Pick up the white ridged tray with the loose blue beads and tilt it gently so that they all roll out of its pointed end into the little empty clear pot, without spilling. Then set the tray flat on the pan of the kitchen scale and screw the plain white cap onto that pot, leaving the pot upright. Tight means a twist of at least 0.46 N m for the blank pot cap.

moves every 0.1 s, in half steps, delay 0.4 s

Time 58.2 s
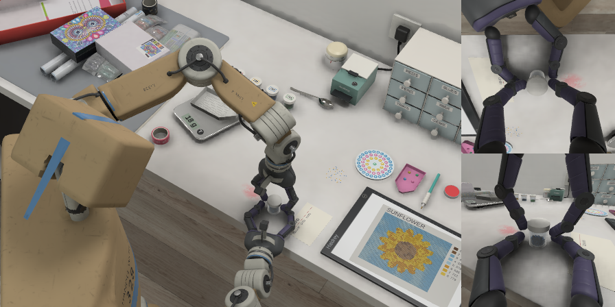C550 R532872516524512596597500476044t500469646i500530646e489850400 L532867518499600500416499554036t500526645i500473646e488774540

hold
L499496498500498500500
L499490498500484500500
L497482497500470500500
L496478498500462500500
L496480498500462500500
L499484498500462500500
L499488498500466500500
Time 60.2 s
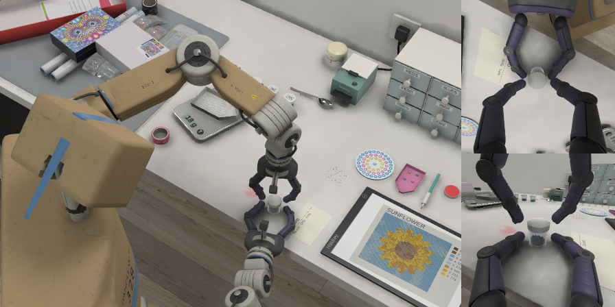C550 R532873516524512596597500476044t500469646i500530646e489850400 L532862518500600500401500513040t500528646i500472647e487774542

Lt500495500i500505500
Lt500495500i500505500
Lt500495500i500505500
Lt500495500i500505500
Lt500495500i500505500
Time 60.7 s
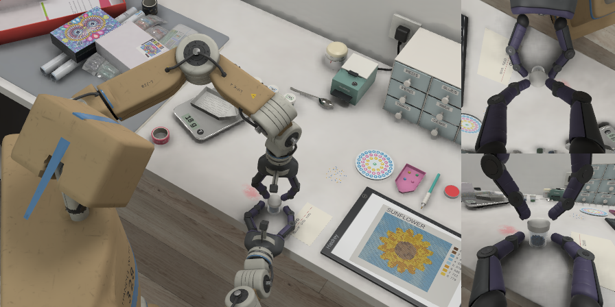C550 R532873516524512596597500476044t500469646i500530646e489850400 L532861518500600500401500513024t500520646i500480647e487773541

Lt500495500i500505500
Lt500495500i500505500
Lt500495500i500505500
Lt500496500i500505500
L497500497t500497500i500505500
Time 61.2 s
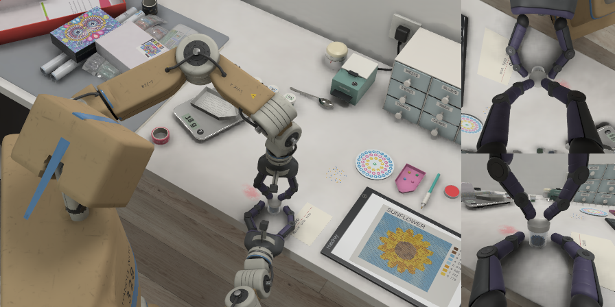C550 R532873516524512596597500476044t500469646i500530646e489850400 L532861518500600500401500513010t500513646i500486647e487773541

L497506497t500494497i500509496
L496510498t500490495i500515493
L497512500t500495498i500506497
L497518500t500488495i500516492
L497522500t500480489i500528483
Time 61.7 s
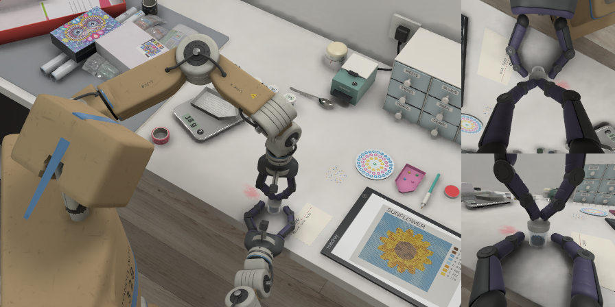C550 R532873516524512596597500476044t500469646i500530646e489850400 L532861518500600500401500513000t500506646i500492647e487773541

L500526500501500507500t500475485i500535476
L503526500504500520500i500535477
L500526500503500513500
L493526501498500480500
L489524502495502464500t500476486
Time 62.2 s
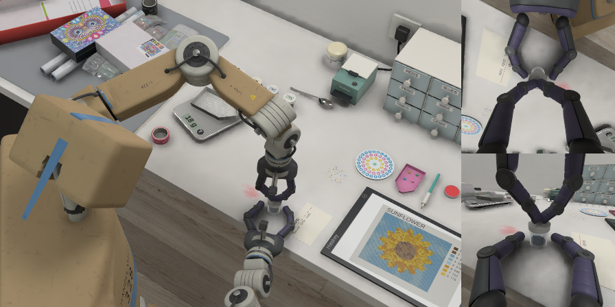C550 R532872516524512596597500476044t500469646i500530646e489849401 L532862517500600500401500513000t500504645i500493646e487774542

L497526503497500497500
L506526500503500534500e541514411
L503524500505500517500e522500449
L493524501500500479500
L489524502495500464500
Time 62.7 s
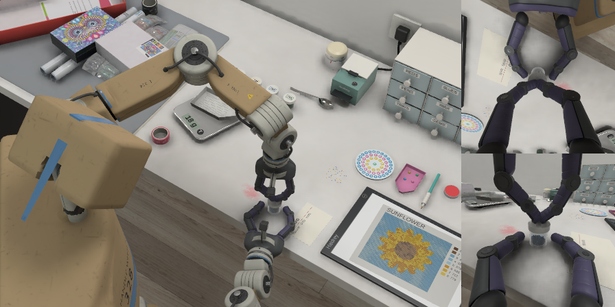C550 R532872516524512596597500476044t500469646i500530646e489849401 L532862517507600500401507514000t500503644i500493645e486775545

L496524501496500490500
L503522500500500516500
L502522499503500516500
hold
hold
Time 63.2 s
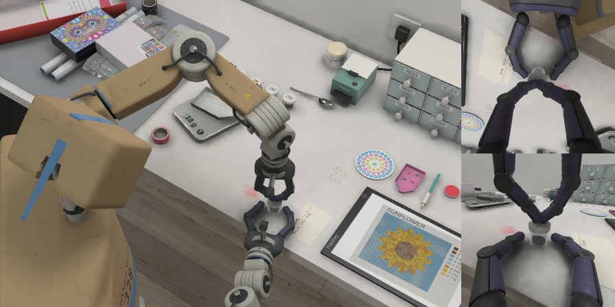C550 R532872516524512596597500476044t500469646i500530646e489849401 L532862517505600501401505513000t500503644i500494645e485773545

hold
L497512500
L497504500
L497496500
L497490500
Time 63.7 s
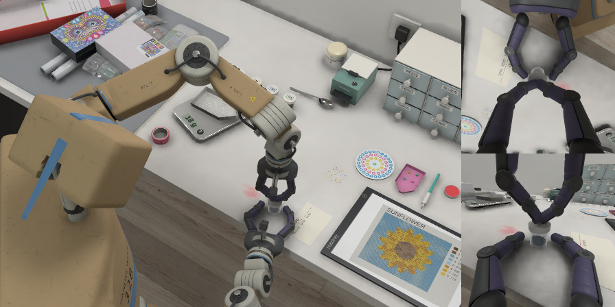C550 R532872516524512596597500476044t500469646i500530646e489849401 L532862517500600501401500513000t500503644i500494645e487773541

hold
hold
R497496497
hold
hold
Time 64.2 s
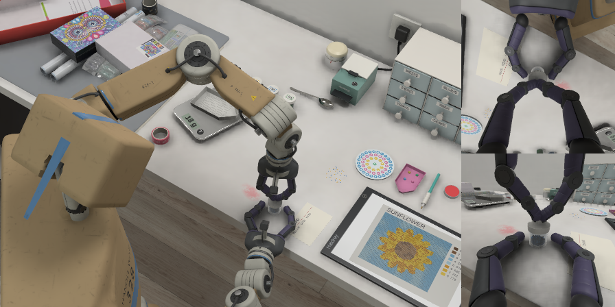C550 R532873516524512596597500476044t500469646i500530646e489850401 L533861518500600501401500513000t500503645i500493646e487772541

Lt500481488i500531480
Lt500500496i500510493
Lt500521500i500485500
Lt500527501i500474501
hold
Lt500512501i500484502
hold
Li500499500
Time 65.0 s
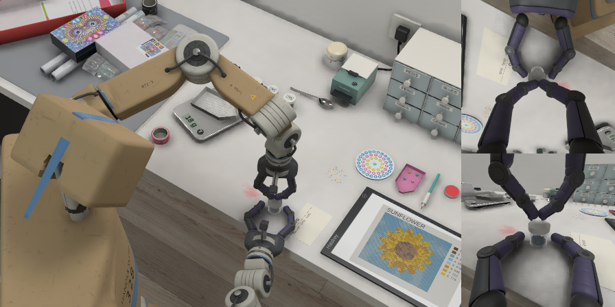C550 R532872516524512596597500476044t500469646i500530646e489850400 L532861518500600501401500513007t500514644i500490644e487772541

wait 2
L499502498t500499500i500501500
R499496496 L499508498
L499510498
R500498497 L497510497
L497510497
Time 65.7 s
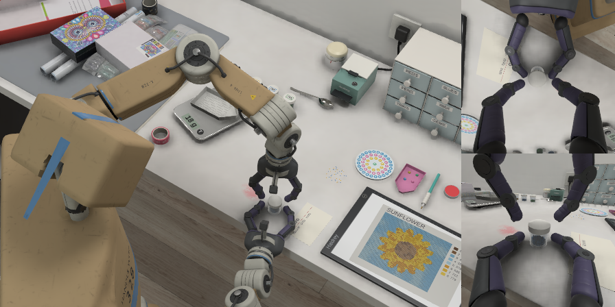C550 R532872516524512596597500476044t500469646i500530646e489849400 L532861518500600501401500513045t500532646i500470647e487772541

L499510498
hold
hold
hold
Lt500495500i500505500
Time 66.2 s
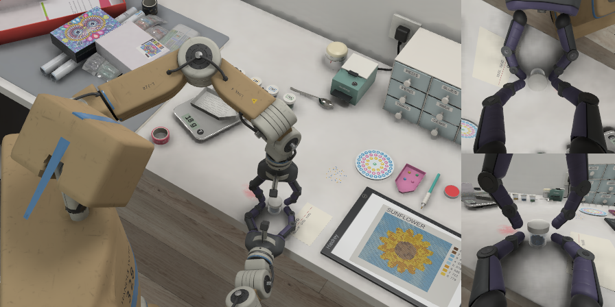C550 R532873516524512596597500476044t500469646i500530646e489849400 L533865518500600501401500513044t500531646i500470647e488774541

hold
Lt500495500i500505500
Lt500495500i500505500
Lt500495500i500505500
Lt500499500i500501500
Lt500491497i500515495
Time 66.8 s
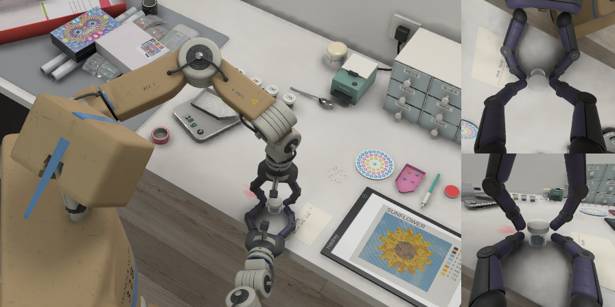C550 R532873516524512596597500476044t500469646i500530646e489849400 L533865518500600501401500513036t500526646i500474647e488775541

Lt500482493i500529488
Lt500475489i500538481
Li500536482
Lt500474489i500536482
hold
hold
